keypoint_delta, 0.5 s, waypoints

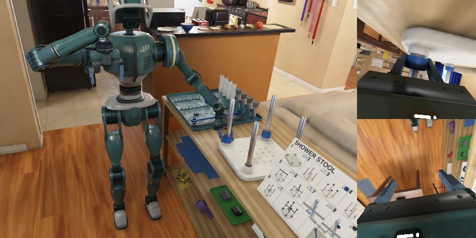R -286 430 1121, 0 100 0, 93 0 36, 110. L 308 847 1335, 18 51 -84, 98 1 22, 51. Base. Camera 909, 2 48 88, 100 -4 0

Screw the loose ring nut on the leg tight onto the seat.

R500500500 L530500501431500475440500518
